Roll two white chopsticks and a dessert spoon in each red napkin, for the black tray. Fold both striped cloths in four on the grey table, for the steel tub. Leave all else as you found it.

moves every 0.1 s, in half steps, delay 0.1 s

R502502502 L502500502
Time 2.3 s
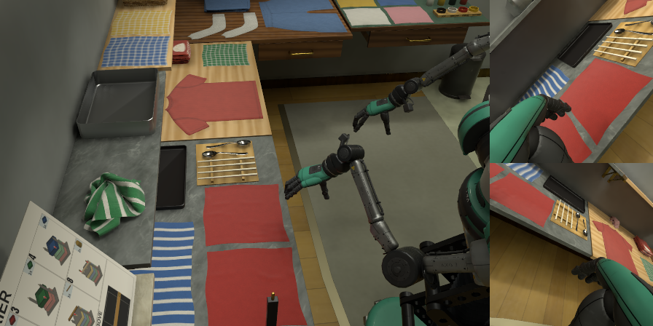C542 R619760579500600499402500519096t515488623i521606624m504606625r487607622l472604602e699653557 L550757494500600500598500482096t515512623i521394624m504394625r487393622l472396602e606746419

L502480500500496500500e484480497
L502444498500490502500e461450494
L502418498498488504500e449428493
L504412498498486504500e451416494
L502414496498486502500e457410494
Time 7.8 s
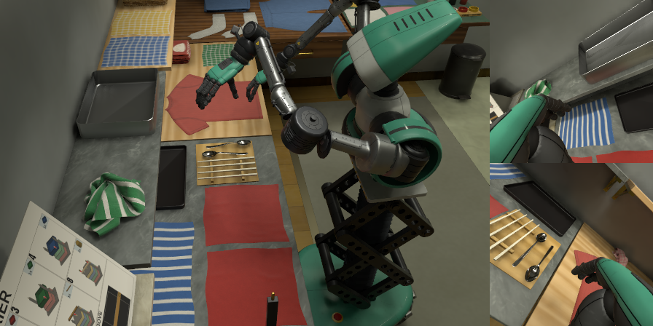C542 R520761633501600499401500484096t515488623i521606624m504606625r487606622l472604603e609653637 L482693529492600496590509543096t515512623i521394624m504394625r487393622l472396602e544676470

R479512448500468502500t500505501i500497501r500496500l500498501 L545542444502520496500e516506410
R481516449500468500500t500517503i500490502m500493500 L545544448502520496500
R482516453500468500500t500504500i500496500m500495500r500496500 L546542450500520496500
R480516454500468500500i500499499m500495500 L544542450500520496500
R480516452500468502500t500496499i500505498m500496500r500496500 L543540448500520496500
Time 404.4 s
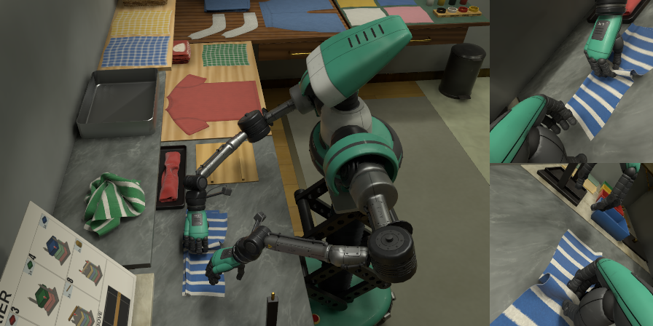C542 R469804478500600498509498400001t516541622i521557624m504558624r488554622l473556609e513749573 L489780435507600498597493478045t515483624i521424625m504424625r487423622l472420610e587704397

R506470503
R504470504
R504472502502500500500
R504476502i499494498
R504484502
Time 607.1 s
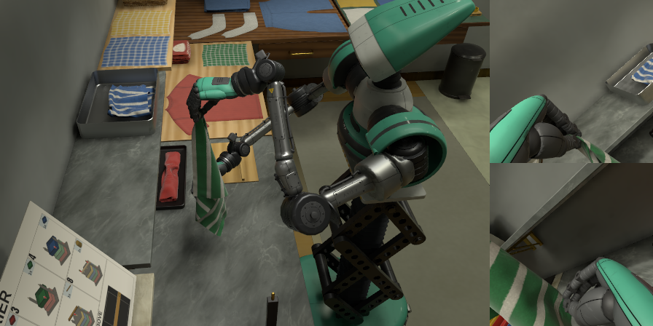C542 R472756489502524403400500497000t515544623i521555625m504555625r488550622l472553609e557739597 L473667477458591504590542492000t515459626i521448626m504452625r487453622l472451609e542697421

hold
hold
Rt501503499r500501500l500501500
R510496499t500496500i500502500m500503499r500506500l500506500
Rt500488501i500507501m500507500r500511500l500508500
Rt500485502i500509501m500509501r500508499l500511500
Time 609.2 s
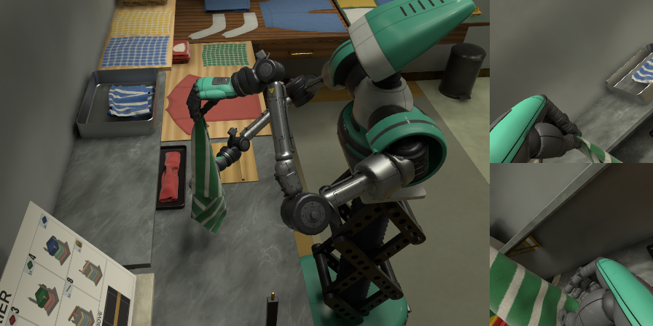C542 R472755496503523403400500497024t515527624i521567626m504567626r488567621l472569609e551726607 L473667477458591504590542492000t515459626i521448626m504452625r487453622l472451609e542697421

R507492530t500498500i500502500m500502500r500502500l500502500e463434517
R510492525t500498500i500502500m500502500r500502500l500502500e475454510
R510492525t500497500i500502500m500502500r500502500l500502500e478460506
R510494525m500502500r500502500l500502500e482464504
R509494527t500497500i500502500m500502500r500502500l500502500e484464503
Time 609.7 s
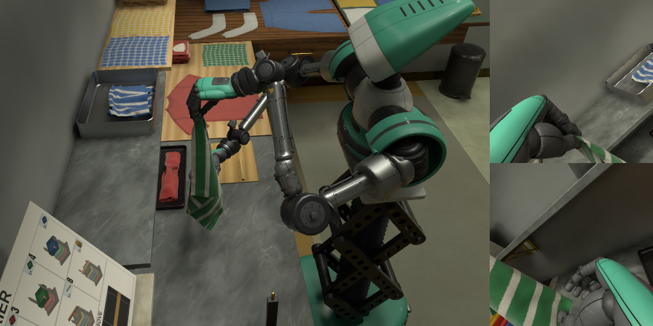C542 R472754504502524403400500497029t515525624i521569626m504569626r487570622l473571609e549716613 L473667477458591504590542492000t515459626i521448626m504452625r487453622l472451609e542697421

R508496525l500502500e484468501
R507496513t500499500e484480495
R506498501e483492490
Re483496486
hold
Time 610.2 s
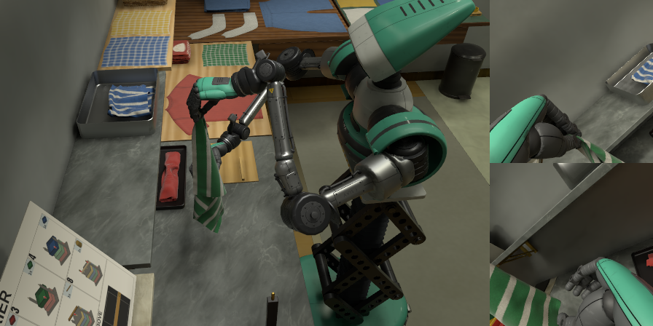C542 R472753509503524403400500497034t515522624i521571626m504571626r487572622l473574609e549710616 L473667477458591504590542492000t515459626i521448626m504452625r487453622l472451609e542697421

hold
hold
hold
hold
hold
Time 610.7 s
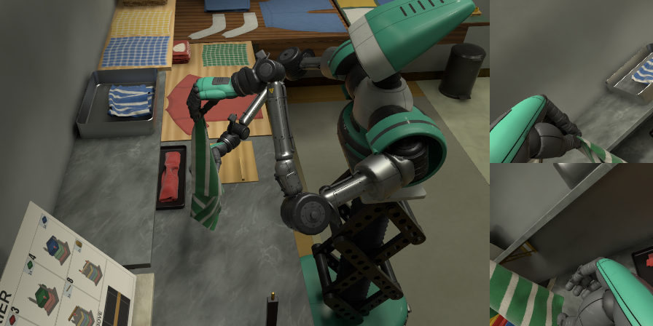C542 R472753509503524403400500497034t515522624i521571626m504571626r487572622l473574609e549710616 L473667477458591504590542492000t515459626i521448626m504452625r487453622l472451609e542697421

hold
hold
hold
hold
hold
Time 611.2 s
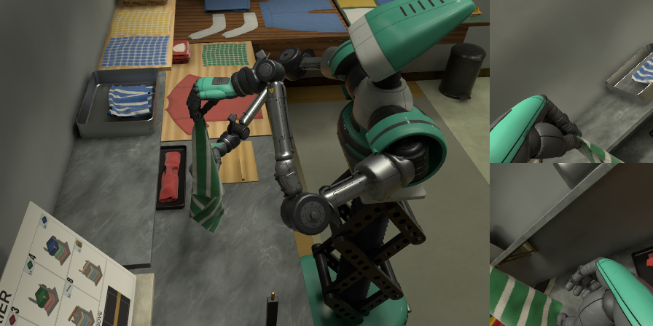C542 R472753509503524403400500497034t515522624i521571626m504571626r487572622l473574609e549710616 L473667477458591504590542492000t515459626i521448626m504452625r487453622l472451609e542697421

hold
hold
hold
hold
hold
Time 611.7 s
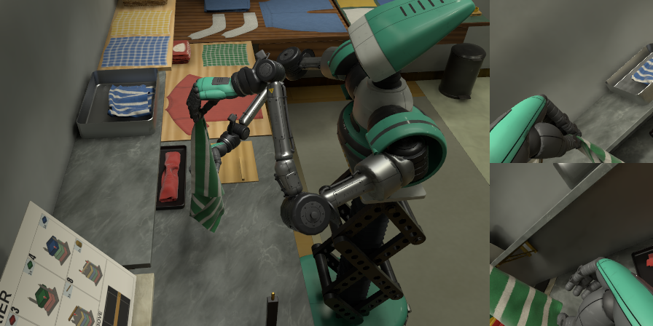C542 R472753509503524403400500497034t515522624i521571626m504571626r487572622l473574609e549710616 L473667477458591504590542492000t515459626i521448626m504452625r487453622l472451609e542697421

hold
hold
hold
hold
hold
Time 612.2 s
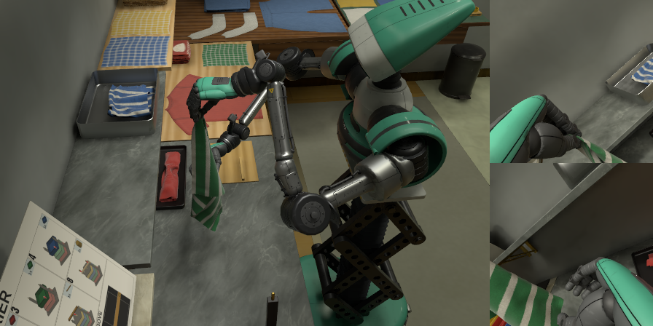C542 R472753509503524403400500497034t515522624i521571626m504571626r487572622l473574609e549710616 L473667477458591504590542492000t515459626i521448626m504452625r487453622l472451609e542697421

hold
hold
hold
hold
hold
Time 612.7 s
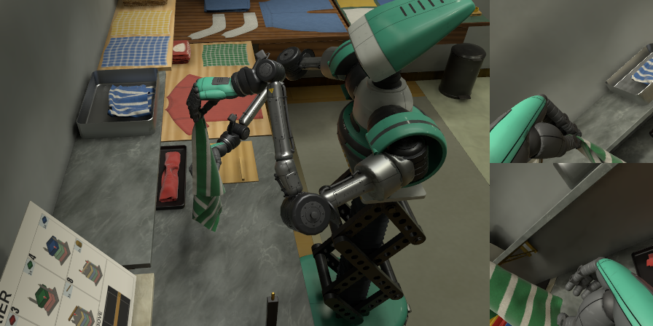C542 R472753509503524403400500497034t515522624i521571626m504571626r487572622l473574609e549710616 L473667477458591504590542492000t515459626i521448626m504452625r487453622l472451609e542697421

hold
hold
hold
hold
hold
hold
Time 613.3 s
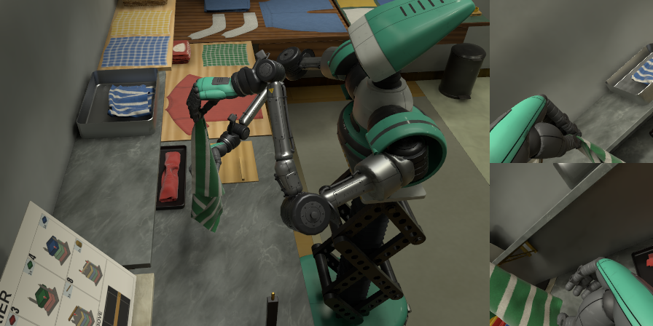C542 R472753509503524403400500497034t515522624i521571626m504571626r487572622l473574609e549710616 L473667477458591504590542492000t515459626i521448626m504452625r487453622l472451609e542697421

hold
hold
hold
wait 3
L504500500496508500500
L506500499492516499500
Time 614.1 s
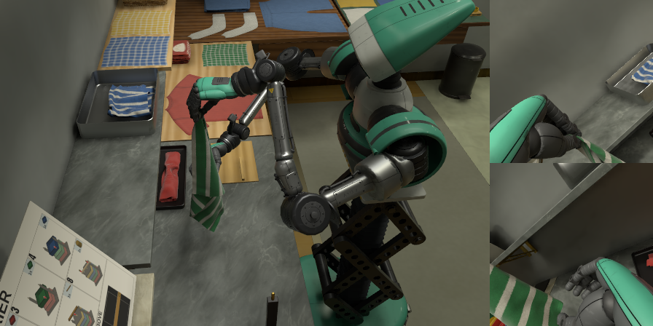C542 R472753509503524403400500497034t515522624i521571626m504571626r487572622l473574609e549710616 L473667477458591503590542490000t515459626i521448626m504452625r487453622l472451609e542697421

L506500499492520499500
L506500499492522499500
L506500497490520499500
L504500498490520501500
L504500500490520501500
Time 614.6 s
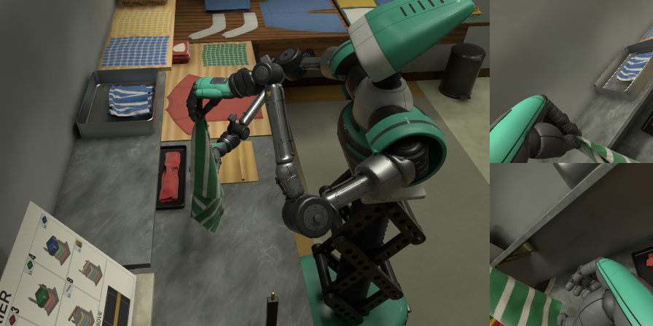C542 R472753509503524403400500497034t515522624i521571626m504571626r487572622l473574609e549710616 L474667476460591503587539470000t515459626i521448626m504452625r487453622l472451609e543697419

L506500499492520499500
L506498497492520499500
L506500497490520499500
L506500499490520499500
L506500499492520499500
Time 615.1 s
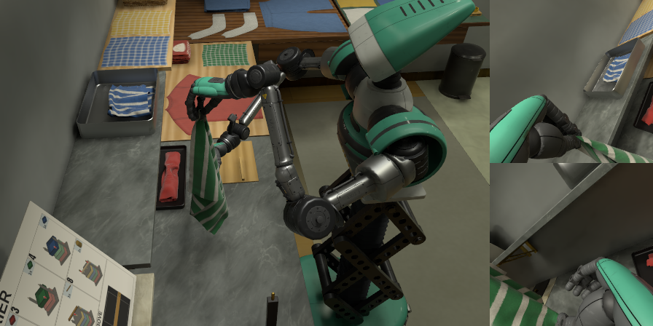C542 R472753509503524403400500497034t515522624i521571626m504571626r487572622l473574609e549710616 L474667476461592502581535453000t514458626i521448626m504452625r487453622l472451609e544696418

L506500499492520501500
L506500497490520501500
L506500497490520499500
L506500499490520499500
L506500499490520499500
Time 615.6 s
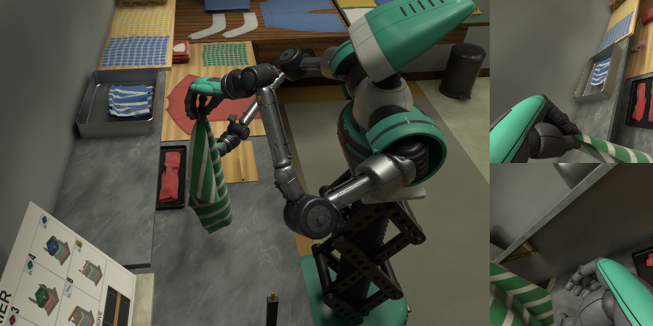C542 R472753509503524403400500497034t515522624i521571626m504571626r487572622l473574609e549710616 L475667475462592501571530436000t514458626i521449626m504452625r487453622l472451609e544695417

L506500499490520499500
L504500498492520499500
L504500498492520499500
L506500499490520499500
L506500499490520499500
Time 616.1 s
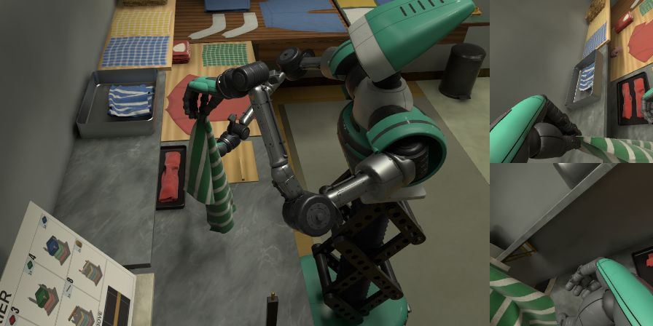C542 R472753509503524403400500497034t515522624i521571626m504571626r487572622l473574609e549710616 L475667475463593499556522420000t514458626i521449626m504451625r487453622l472451609e543693418

L506500499490520499500
L506500497490520499500
L506500499490520501500
L506500499492520501500
L506500497492520499500
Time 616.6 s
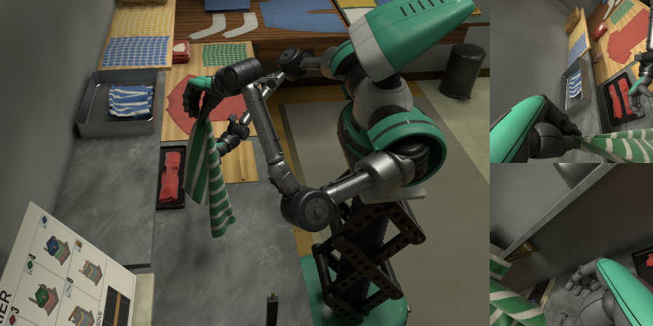C542 R472753509503524403400500497034t515522624i521571626m504571626r487572622l473574609e549710616 L475667475462593498542515410000t514458626i521449626m504451625r487453622l472451609e542691419

L506500497490520499500
L506500499490520499500
L506500499492518499500
L504500500494512499500
hold
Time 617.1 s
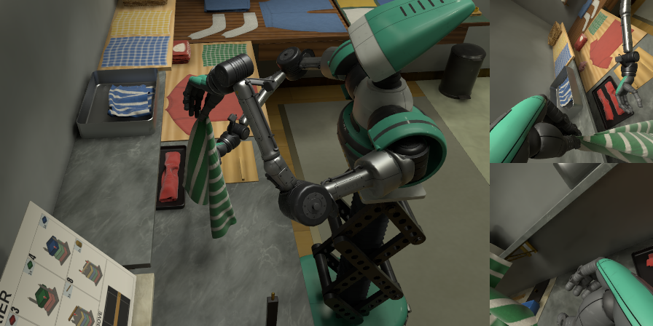C542 R472753509503524403400500497034t515522624i521571626m504571626r487572622l473574609e549710616 L476666474463593497526507404000t514458626i521449626m504451625r487453622l472451609e541688421

hold
hold
hold
hold
hold
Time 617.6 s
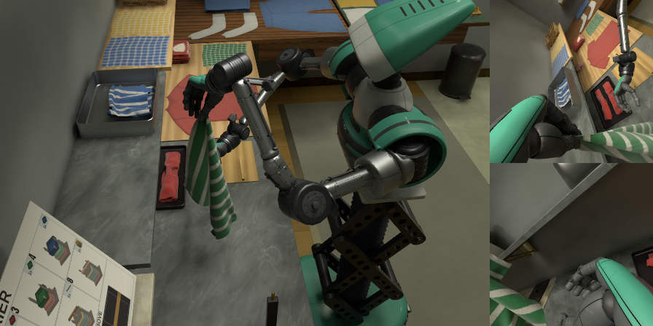C542 R472753509503524403400500497034t515522624i521571626m504571626r487572622l473574609e549710616 L476666474463593496525506403000t514458626i521449626m504451625r487453622l472451609e541687421

hold
hold
hold
hold
hold
hold
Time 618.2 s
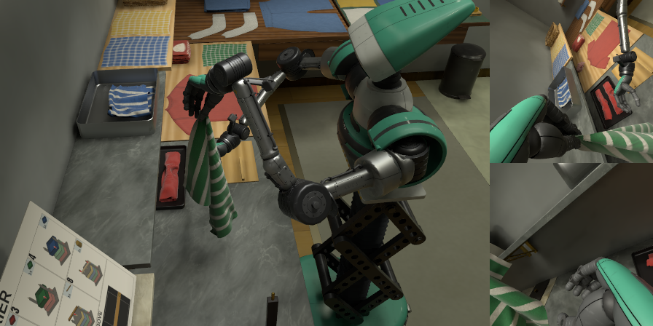C542 R472753509503524403400500497034t515522624i521571626m504571626r487572622l473574609e549710616 L476666474463593496525506403000t514458626i521449626m504451625r487453622l472451609e541688421

hold
hold
hold
hold
hold
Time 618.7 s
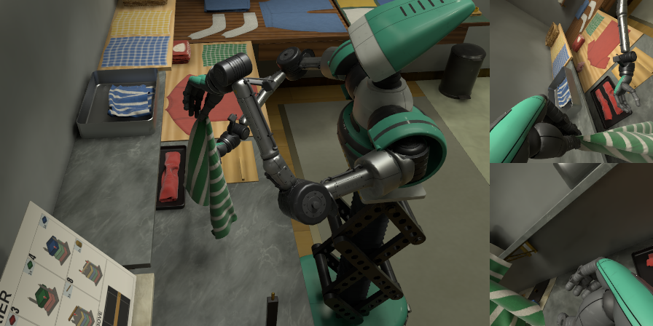C542 R472753509503524403400500497034t515522624i521571626m504571626r487572622l473574609e549710616 L476666474463593496525506403000t514458626i521449626m504451625r487453622l472451609e541688421

hold
hold
hold
hold
hold
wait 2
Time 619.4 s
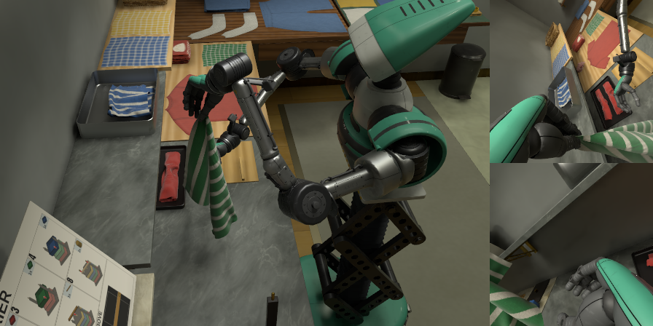C542 R472753509503524403400500497034t515522624i521571626m504571626r487572622l473574609e549710616 L476666474463593496525506403000t514458626i521449626m504451625r487453622l472451609e541688421

hold
hold
hold
hold
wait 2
R506488495500498500500 L512500503500502500500
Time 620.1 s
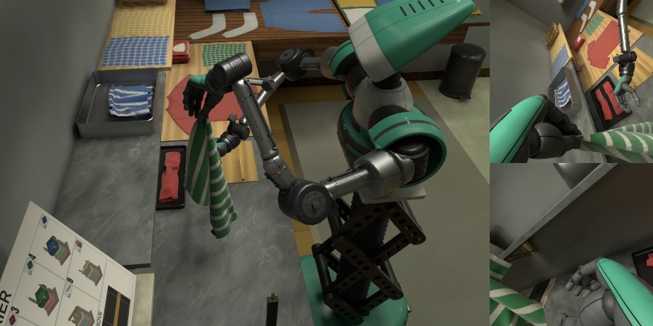C542 R472753509503524403400500497034t515522624i521571626m504571626r487572622l473574609e549710616 L476666474463593496525506403000t514458626i521449626m504451625r487453622l472451609e541688421

R505476491500494500500 L520502504498504500500
R505470489500492500500 L525502506498506500500
R505472489500492500500 L522500504498506500500
R505472489500492500500 L522500504498506500500
R505472489500492500500 L523502506498506500500
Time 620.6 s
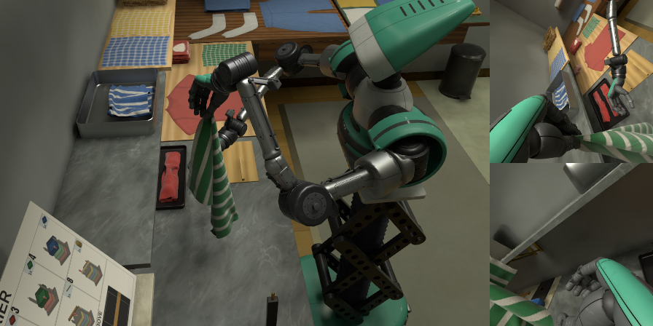C542 R472747508508524403400500491034t515522624i521571626m504571626r487572622l473574609e545703616 L480666475463593496521504402000t514458626i521449626m504451625r487453622l472451609e541688421

R505470489500492500500 L523502506
R505472489500492500500 L523500506498504498500
R505472489498492500500 L523500506498506498500e500494500
R505472489498492500500 L523502506498506500500e503492494
R505472489500492500500 L522502504498506500500e505494491
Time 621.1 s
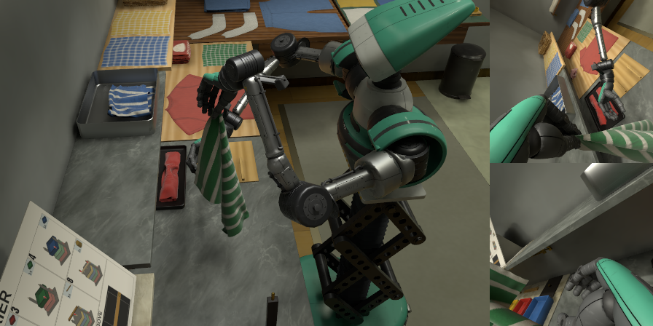C542 R472739506516523404401500484034t515522624i521571626m504571626r487572622l473574609e541694614 L485666477463593496517503401000t514458626i521449626m504451625r487453622l472451609e542688419

R505470489500492500500 L523500506498506500500e502492496
R503472490500492500500 L523500506498506500500e500496500
R503472492500492500500 L523500506498506498500e497498506
R503470492498490500500 L523500506498506498500e500494500
R505474491498490500500 L523502506498506500500e502494496
